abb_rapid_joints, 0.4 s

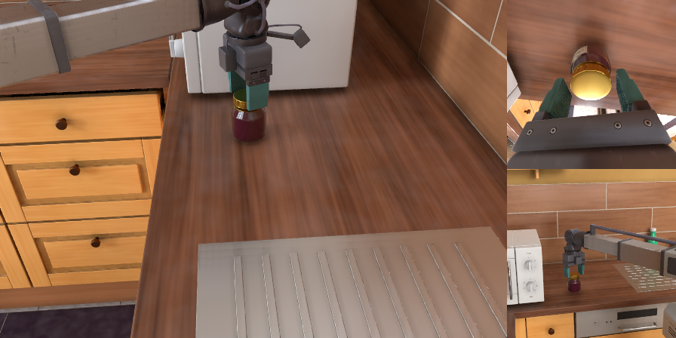R joints -32 189 189 0 -90 10, 713 406 1012, 0 0 -100, 37 -93 0, 68. Torso joints 725. Camera 672 -402 1431, 5 80 -59, 100 -7 -1
MoveAbsJ [-31.5,188.5,188.5,-0.1,-90.0,10.0], vmax, fine, tool0;
g_MoveTo 67.7;
Set_torso [725.2];

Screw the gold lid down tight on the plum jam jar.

Set_torso [736.6];
